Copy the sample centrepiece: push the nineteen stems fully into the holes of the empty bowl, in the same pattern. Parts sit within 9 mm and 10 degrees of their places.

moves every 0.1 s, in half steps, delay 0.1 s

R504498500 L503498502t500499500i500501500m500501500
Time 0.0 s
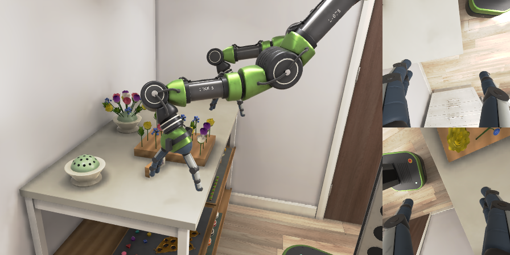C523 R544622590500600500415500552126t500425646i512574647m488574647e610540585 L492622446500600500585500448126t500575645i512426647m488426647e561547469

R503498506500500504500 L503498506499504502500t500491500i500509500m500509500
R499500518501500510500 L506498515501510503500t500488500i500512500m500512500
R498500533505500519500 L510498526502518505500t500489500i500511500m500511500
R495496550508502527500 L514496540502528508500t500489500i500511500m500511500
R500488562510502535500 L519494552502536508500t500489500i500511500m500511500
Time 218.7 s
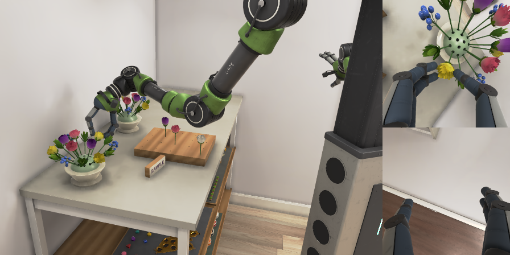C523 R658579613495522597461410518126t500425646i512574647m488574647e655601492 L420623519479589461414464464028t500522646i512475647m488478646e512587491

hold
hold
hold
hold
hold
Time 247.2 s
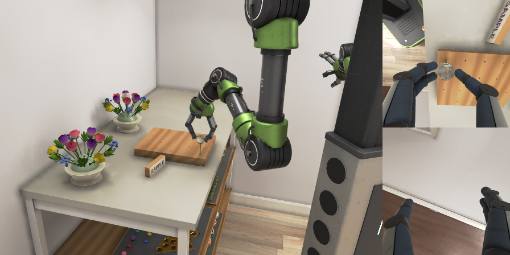C523 R658579613495522597462410518126t500425646i512574647m488574647e655601492 L512628530500600500404500528032t500524646i512475647m488475647e554600447

L499490497i500506499m500506499
L499474497
L498456499
L500442500
L497430501
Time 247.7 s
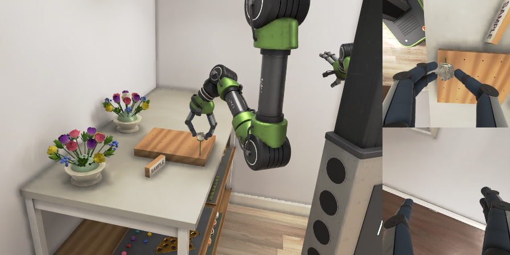C523 R658579613495522597462410518126t500425646i512574647m488574647e655601492 L512623530500600501404500528031t500524645i512475647m488476647e553600450

L491418504
L477412508498496499500
L456410514498492499500
L433416518498488499500
L410426518500486500500
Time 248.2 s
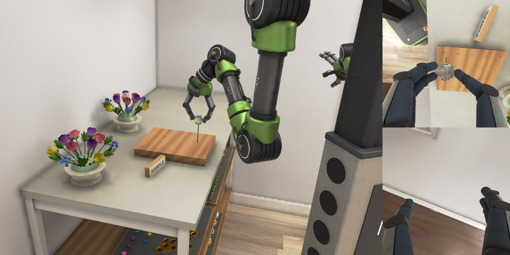C523 R658579613495522597462410518126t500425646i512574647m488574647e655601492 L507605532500600500403500525031t500523645i512475647m488476647e547601465

L392438513499484502500
L381448507499482502500
L377456498497482501500
L377462491500482500500
L377466482500482500500
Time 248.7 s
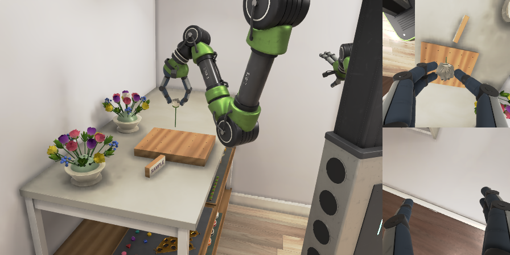C523 R658579613495522597462410518126t500425646i512574647m488574647e655601492 L483593535501600499401501513031t500523645i512475647m488476647e533596483

L378470473499484502500
L378472464499484502500
L379474458499484502500
L381476450501482503500
L384480445501484503500
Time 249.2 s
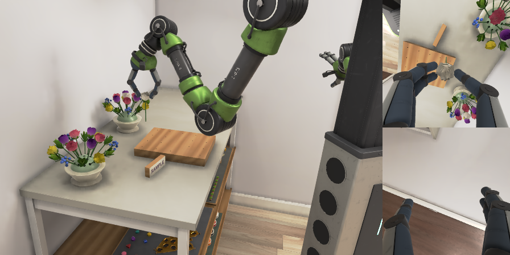C523 R658579613495522597461410518126t500425646i512574647m488574647e655601492 L455587528501600499400501500031t500523645i512475647m488476647e517590488

L388484438501484503500
L391488433499484502500
L395492426499484502500
L401498420501484503500
L407508416501484503500
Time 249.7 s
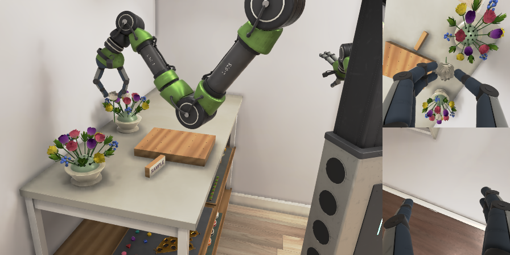C523 R658579613495522597461410518126t500425646i512574647m488574647e655601492 L432584516501600499401501489031t500523645i512475647m488476647e505585485

L414520416502486501500
L429532426502488501500
L447546439502490501500
L469554457
L487554474499496502500
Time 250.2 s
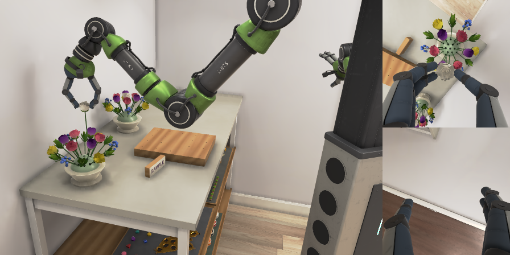C523 R658579613495522597461410518126t500425646i512574647m488574647e655601492 L413591498501600500402501478031t500523645i512475647m488476647e498583477

L497546489
L502536497
L504524497
L504512497
hold
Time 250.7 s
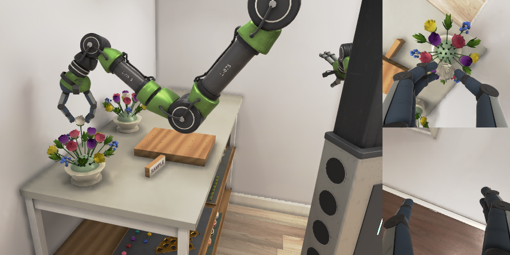C523 R658579613495522597461410518126t500425646i512574647m488574647e655601492 L412600496501600500403501477031t500523645i512475647m488476647e501585475

hold
hold
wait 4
Lt500494499i500506498m500506498
hold
hold
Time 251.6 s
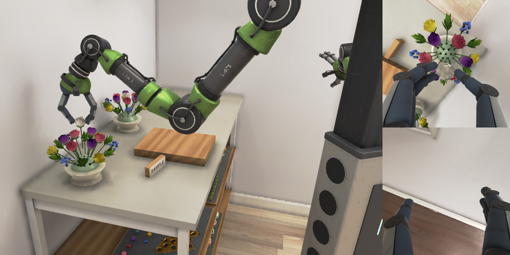C523 R658579613495522597461410518126t500425646i512574647m488574647e655601492 L412600496500600500403500477031t500524646i512476646m488476647e501585475

hold
hold
L505498498
hold
hold
L503496499
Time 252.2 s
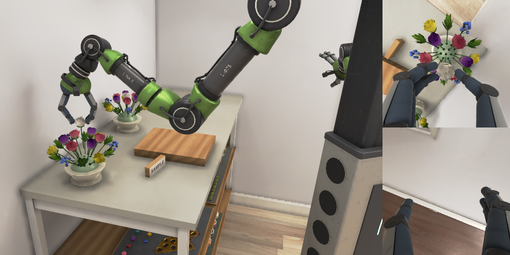C523 R658579613495522597461410518126t500425646i512574647m488574647e655601492 L412600496500600500403500477031t500524646i512476646m488477646e501585475

hold
hold
L503506495
L502516492
L502526492
L501530494
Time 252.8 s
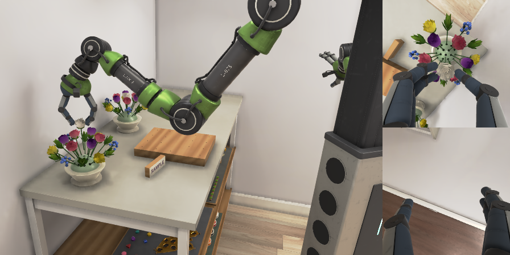C523 R658579613495522597461410518126t500425646i512574647m488574647e655601492 L412603495500600500403500477031t500524646i512476646m488477646e502586475

L502526497
L503522499
L503518499
L503520499
L503524499
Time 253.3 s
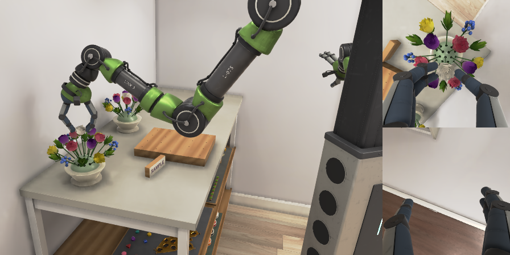C523 R658579613495522597461410518126t500425646i512574647m488574647e655601492 L412608495500600500403500477031t500524646i512476646m488477646e504587474

L504524497
L504516497
L503506499
L503500499
hold
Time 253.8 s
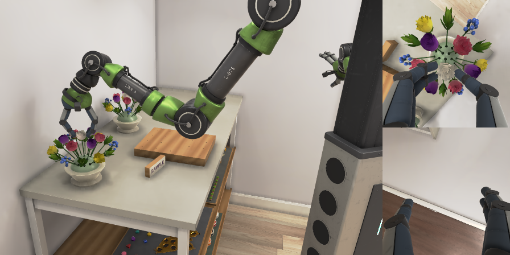C523 R658579613495522597461410518126t500425646i512574647m488574647e655601492 L412612495501600500403500477031t500524646i512476646m488477646e505588474

hold
hold
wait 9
Lt500494498i500504499m500503499
Lt500498500i500501500m500501500
Lt500501500i500499500m500499500
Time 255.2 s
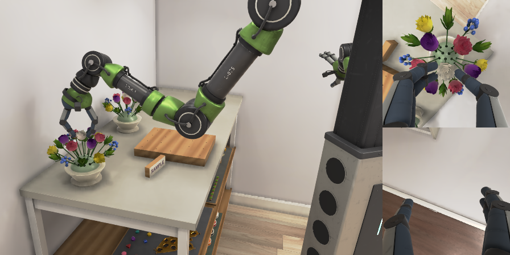C523 R658579613495522597461410518126t500425646i512574647m488574647e655601492 L412612495500600500403500477031t500524646i512476646m488476647e505588474

Lt500503500i500498500m500498500
Lt500504500i500497500m500497500
Lt500504500i500496500m500496500
Lt500506500i500495500m500495500
hold
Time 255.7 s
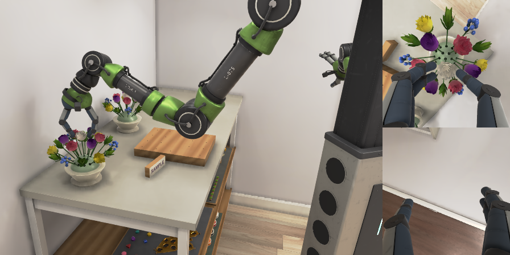C523 R658579613495522597461410518126t500425646i512574647m488574647e655601492 L412612495500600500403500477038t500528646i512473647m488473647e505588474

Lt500503500i500498500
hold
L503494499
L501480498
L503464499
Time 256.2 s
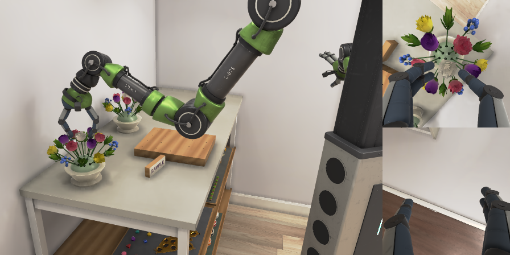C523 R658579613495522597461410518126t500425646i512574647m488574647e655601492 L412611495500600500403500477046t500532646i512469647m488469647e505588474

L505454498
L513450501
L534452505
L555454512
L583458519
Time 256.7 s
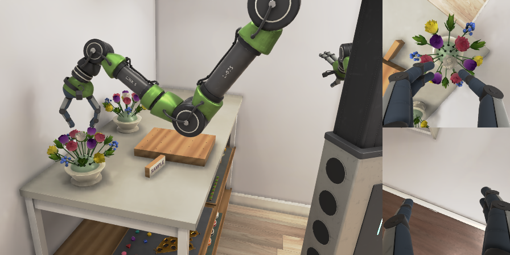C523 R658579613495522597461410518126t500425646i512574647m488574647e655601492 L416601496500600500403500477046t500532646i512469647m488469647e504587475

L604460523
L618460527
L624462528
L622466527
L614470525
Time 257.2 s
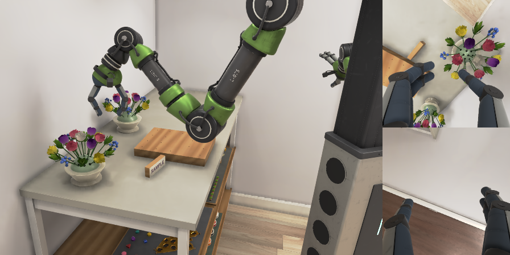C523 R658579613495522597461410518126t500425646i512574647m488574647e655601492 L441593502499600500403499477046t500532646i512469647m488469647e517593476

L598474522501500498500
L582478518
L561484513
L544490508
L523494504
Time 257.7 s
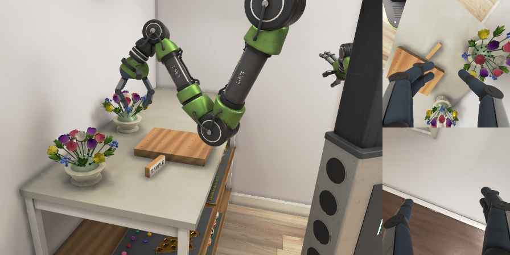C523 R658579613495522597461410518126t500425646i512574647m488574647e655601492 L458588506500600500403500477046t500532646i512469647m488469647e524595477

hold
hold
L501498498
hold
hold
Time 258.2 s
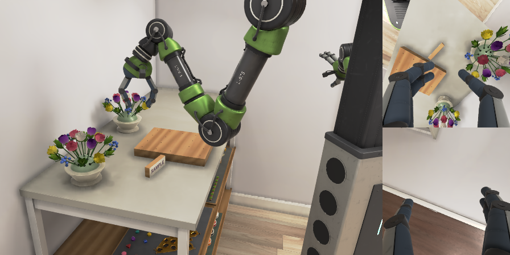C523 R658579613495522597461410518126t500425646i512574647m488574647e655601492 L459588506500600500403500477046t500532646i512469647m488469647e524595477

hold
hold
hold
hold
hold
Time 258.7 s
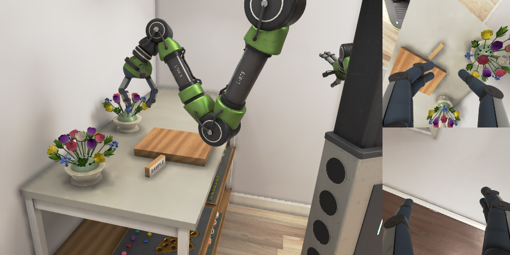C523 R658579613495522597461410518126t500425646i512574647m488574647e655601492 L459588506500600500403500477046t500532646i512469647m488469647e524595477

done
